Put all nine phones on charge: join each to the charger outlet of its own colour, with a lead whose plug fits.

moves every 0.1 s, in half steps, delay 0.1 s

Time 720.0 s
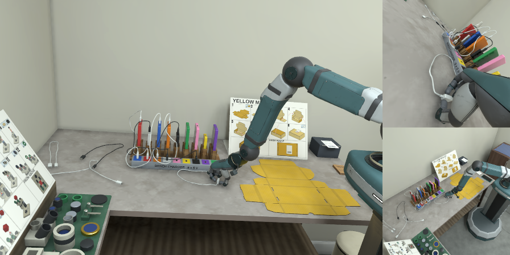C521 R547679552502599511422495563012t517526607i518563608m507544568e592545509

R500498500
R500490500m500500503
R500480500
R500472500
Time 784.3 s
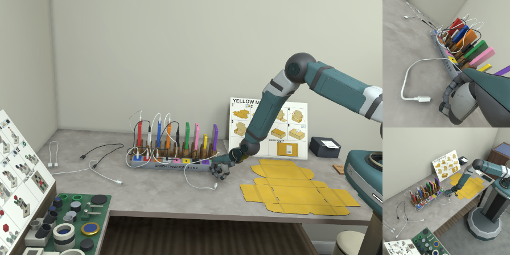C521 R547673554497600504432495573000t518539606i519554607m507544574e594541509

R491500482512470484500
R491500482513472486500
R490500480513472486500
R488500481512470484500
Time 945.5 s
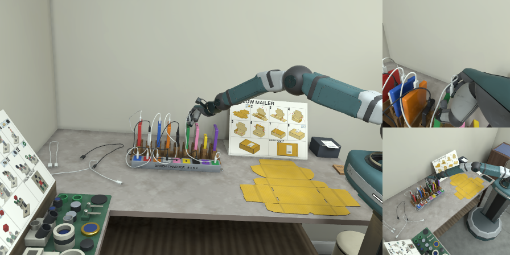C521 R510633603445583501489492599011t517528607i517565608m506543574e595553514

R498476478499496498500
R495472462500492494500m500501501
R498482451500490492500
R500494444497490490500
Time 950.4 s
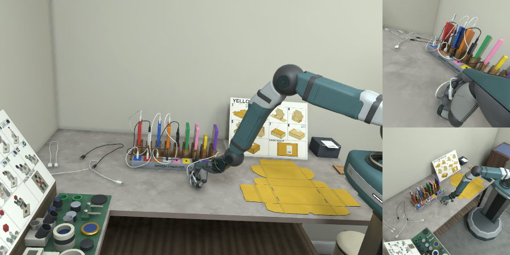C521 R521677541464593487456495590000t518534606i519555607m506544569e584551501

Rt500501500
Rt500502501i500502501m500500503
Rm500500504
Rm500500505
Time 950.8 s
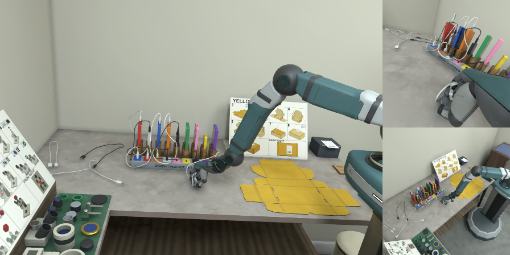C521 R521677541464593487456495590000t518535606i519555607m506544569e584551501

Rt500501500m500500505
Rm500501506
hold
Ri499500500m499501504
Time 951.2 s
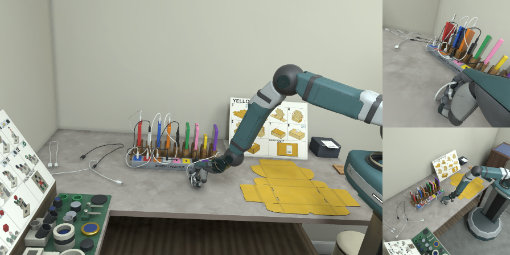C521 R521677541464593487456495590000t518537607i519557608m506543575e584551501

Ri499500499m499500502
hold
hold
Rm500500501
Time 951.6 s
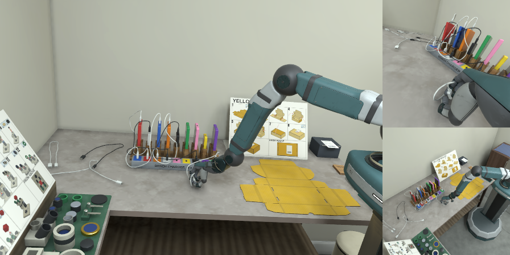C521 R521677541464593487456495590000t518537606i518558609m506544577e584551501

Ri500499498m500500499
R500498500t499490500i498509498
Rt499487500i498514497
R500494500t500491500i498512498m500499499
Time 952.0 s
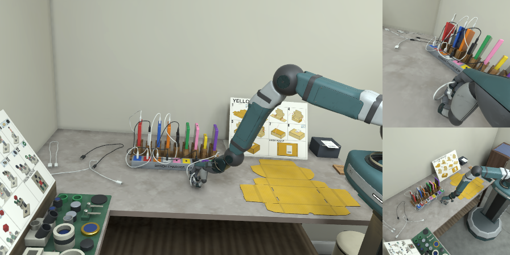C521 R521677541464593487456495590000t518536606i518558608m506544576e584551501

R500492500t499487501i497518497
R500492500t499492500i498510500m500500498
Rt498488503i498509504m500500499
R500498500i499502505
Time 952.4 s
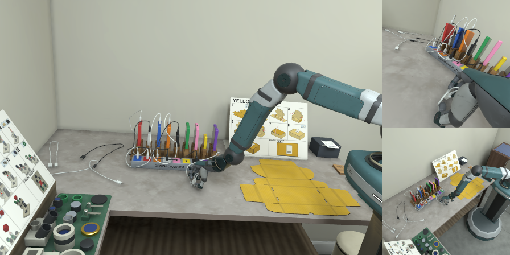C521 R521676541464593487456495590025t517521607i516578605m506543575e584549501

Rt499495502
hold
hold
hold
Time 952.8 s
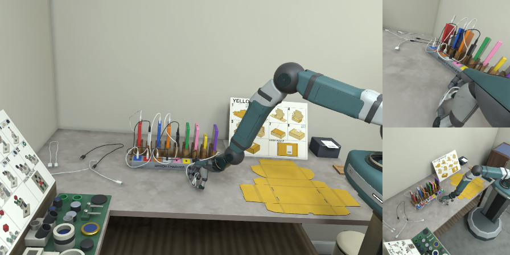C521 R521675541464593487456495590033t515514609i515581610m506543574e584549501

hold
hold
R506484498503496495500
R510468497504492493500
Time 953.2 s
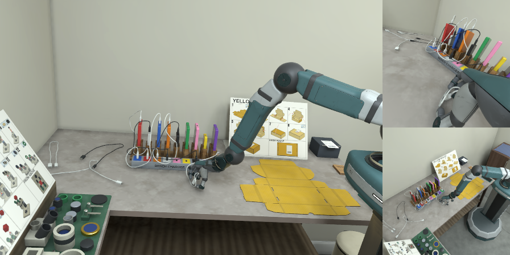C521 R521675541464593487456495590033t515514609i515580610m506543574e584549501

R512462497506490492500
R512462497505490490500
R510464497505490490500
R510466497505490490500
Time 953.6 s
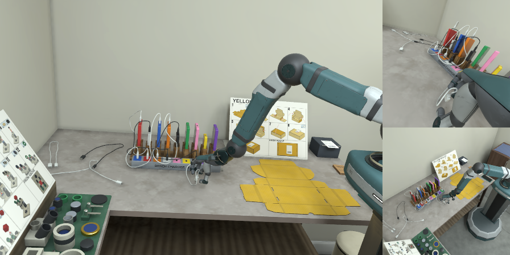C521 R523668541471595489450495586033t515514609i515580610m506543574e586541500

R506478498
R501494498501498498500
hold
hold
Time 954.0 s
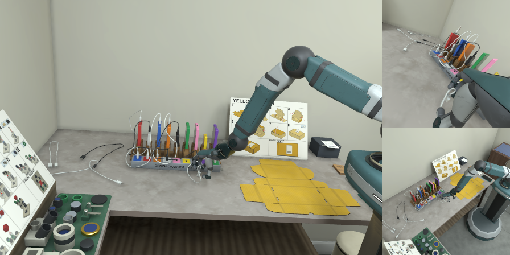C521 R525663540476596490445495584033t515514609i515580610m506543574e587536499

R500498500
R500502500502498499500
R502514499506490492500
R502526499513480486500
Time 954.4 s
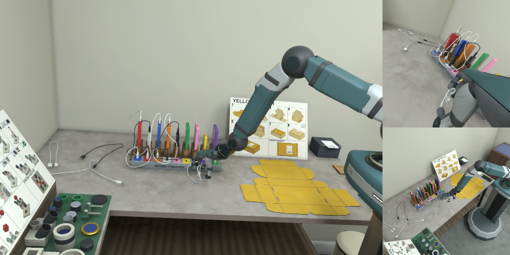C521 R525664540476597490445495583033t515514609i515580610m506543574e587536499

R504532499516474483500
R502532499516472483500
R498526499516472485500
R495518497517472487500
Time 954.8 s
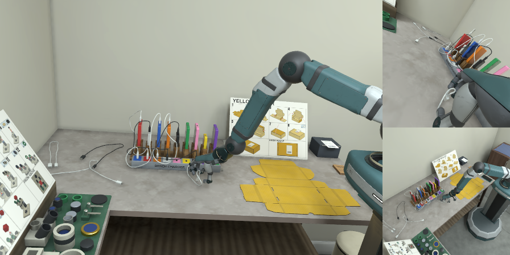C521 R526670541489599497430494571033t515514609i515580610m506543574e585541500

R493512498517472489500
R489508499518472491500
R487506498520472490500
R489506497520472490500
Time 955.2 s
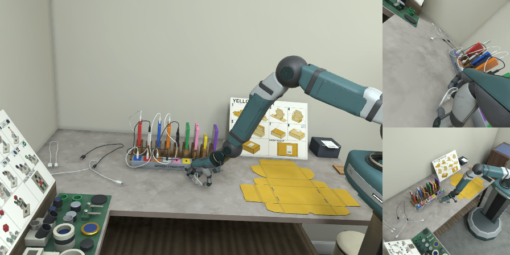C521 R525673541498600510416493554033t515514609i515580610m506543574e584544499

R489506497520474490500
R489506497520474490500
R486504496520474490500
R484504496521474492500
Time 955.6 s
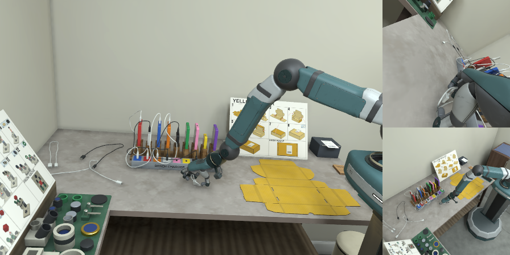C521 R522674541502597525406494534033t515514609i515580610m506543574e582546498

R480504495521474494500
R474502495524474495500
R469500494524474497500
R472500496522476498500
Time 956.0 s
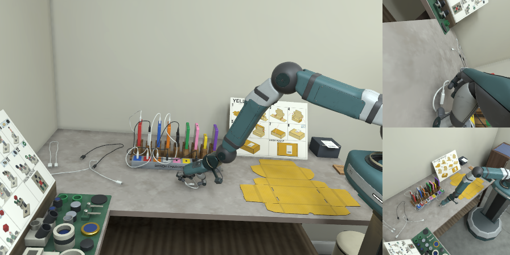C521 R518675541501591541401495513033t515514609i515580610m506543574e580549496

R482500497514486498500
hold
hold
hold
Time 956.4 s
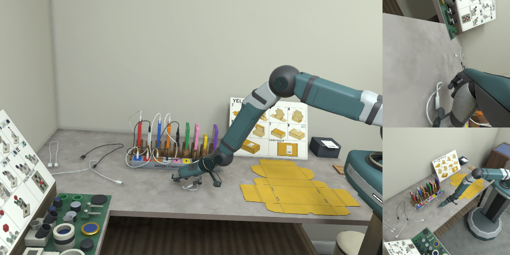C521 R514675541497587550400496501033t515514609i515580610m506543574e579551495

R501480502490510503500
R501464504478520504500
R506472507474526505500
R511488509477526507500t501505497i501494497
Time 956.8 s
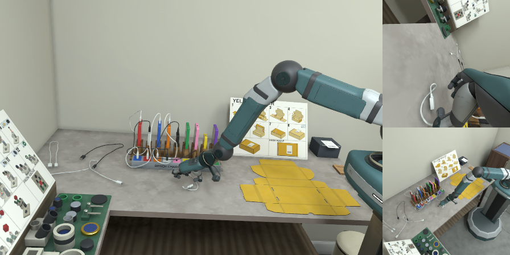C521 R514670541499591541401494512033t515514609i515580610m506543574e580547495

R511494509478526509500t501508499i501497500
R512496511478528511500t501513498i502488497m500500498
R512498511480528510500t501505499i501492499m501500500
R511498509479526508500m500501500
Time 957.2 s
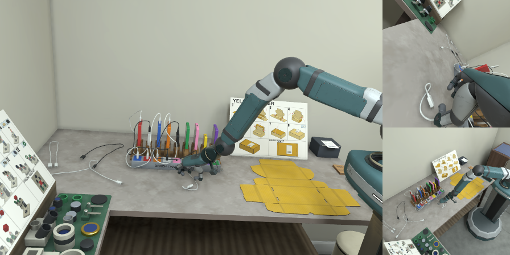C521 R517669542500597525406491533020t516523608i517573609m506543574e582545496

R512496511479528508500t500499499m500500501
R514496511480528510500
R513496509480528510500t500501500
R513498509480528510500t500507498i501492497m500500499
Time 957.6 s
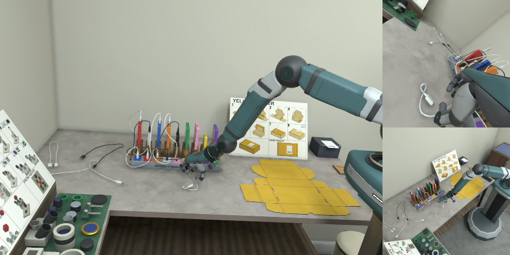C521 R519669544496599510416491554018t517523606i517569608m506544574e583544498

R514498511482528509500t502516495i503484493m500500497
R514498511483526507500t500501500i500501500m500500501
R508498506489516505500t500496501m500500501
hold
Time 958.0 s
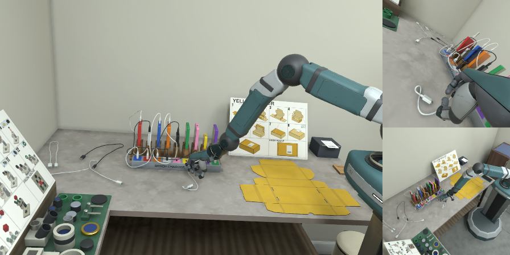C521 R521668545490600498429494570005t517532604i518561605m506543573e585543500

hold
hold
R488510489493498492500t500504501i500496501
R476520476487496485500
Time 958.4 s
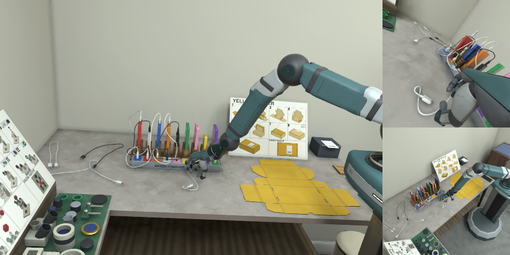C521 R521669545490599497429495571015t517525606i517568607m506543574e585542500

R476522474487496485500i500495500
R482520482490498488500t501503500i501495500
R491518490494498493500i501495500
R496518495
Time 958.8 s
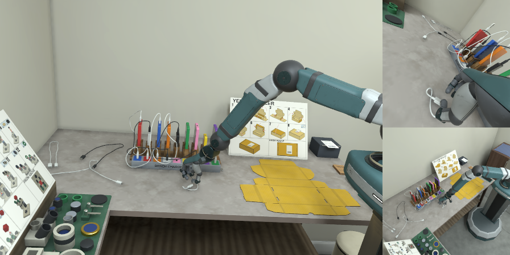C521 R517673540500599488428509569008t517530607i518563608m506543574e582547498

R499516498t500502500
R500510500t500503500
R502508499t500501500
R503508497t500501499i500497499m500500499
